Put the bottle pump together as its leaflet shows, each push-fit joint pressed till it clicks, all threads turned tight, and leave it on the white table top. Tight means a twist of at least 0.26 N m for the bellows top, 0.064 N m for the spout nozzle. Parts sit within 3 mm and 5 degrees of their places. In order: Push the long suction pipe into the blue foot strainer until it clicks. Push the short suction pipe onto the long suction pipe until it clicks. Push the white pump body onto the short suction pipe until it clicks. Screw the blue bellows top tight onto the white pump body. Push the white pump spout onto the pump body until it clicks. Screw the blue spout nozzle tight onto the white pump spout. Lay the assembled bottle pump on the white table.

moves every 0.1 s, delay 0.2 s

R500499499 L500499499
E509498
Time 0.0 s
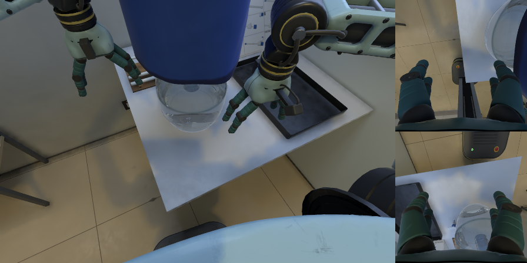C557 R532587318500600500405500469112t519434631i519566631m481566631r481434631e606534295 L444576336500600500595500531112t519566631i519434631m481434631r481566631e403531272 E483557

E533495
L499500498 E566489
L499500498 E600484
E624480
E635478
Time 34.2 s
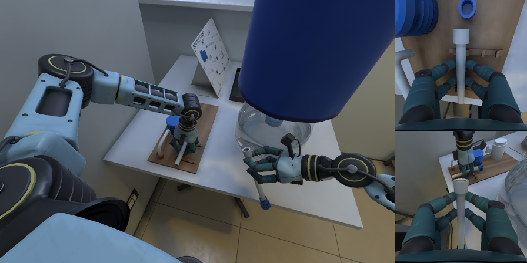C548 R536611319427554542556513582008t519488629i519512630m481511630r481488630e611564229 L484645357486599505595515472015t519515631i519484631m481485631r481515631e428554331 E535548

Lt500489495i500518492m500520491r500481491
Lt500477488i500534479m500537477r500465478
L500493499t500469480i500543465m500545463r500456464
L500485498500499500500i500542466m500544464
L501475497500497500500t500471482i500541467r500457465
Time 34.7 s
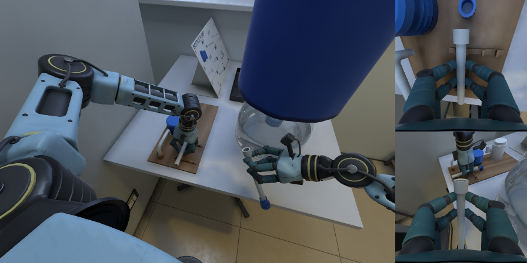C548 R536611319427554542556513582008t519488629i519512630m481511630r481488630e611564229 L484645357486599505595515472009t519512630i519487630m481487631r481512631e428554331 E535548

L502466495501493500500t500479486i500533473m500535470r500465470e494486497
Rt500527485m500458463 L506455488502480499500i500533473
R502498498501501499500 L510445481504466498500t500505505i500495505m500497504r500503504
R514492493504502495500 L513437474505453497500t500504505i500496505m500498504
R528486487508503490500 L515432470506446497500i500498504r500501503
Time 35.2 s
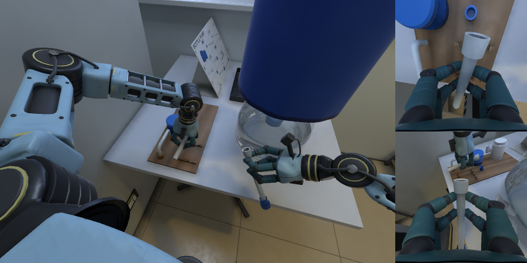C548 R536610318427554542556513582008t519488630i519512630m481511630r481488630e611564229 L485633355486599504598514484000t519505626i519495627m481495628r481504627e426550330 E535548

R544477480513505483500 L515430469506444498500t500497501i500502501m500503500r500497501
R552470476516507476500e516456454 L516429469505444498500t500497499i500504498m500505498r500496498e501488499
R547465478519508467500e511444458 L515430470505445498500t500485492i500523487m500524486r500477487e508477499
R533462483520509460500e503445470 L515431470504446498500t500475483i500537471m500538470r500463471e510472499
R509462494520509455500 L515433472504448499500t500471479i500541463m500542461r500459462
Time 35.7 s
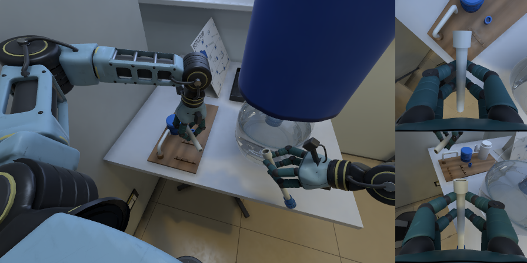C548 R550604313442560555562489578008t519488630i519512630m481511630r481487630e616556218 L491606344488599503584508554000t519507631i519493631m481493631r481506631e422543328 E535548

R487463505519510452500 L517438473503452499500
R464465519517511451500 L523454477502464499500t499474481
R448467527515511453500 L527472481501477500500
R446473526512510461500 L525488487500488500500
R454480519509507471500 L519496491
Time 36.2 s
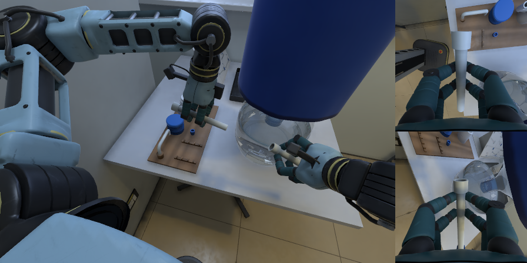C548 R551591314490567574545437563008t519488630i519512630m481511630r481487630e614538220 L498582334489599502536502593000t519504629i519496630m481496630r481504630e427533328 E535548

R469488509505505482500 L512499493
hold
R494497499501501496500
L503499498
hold
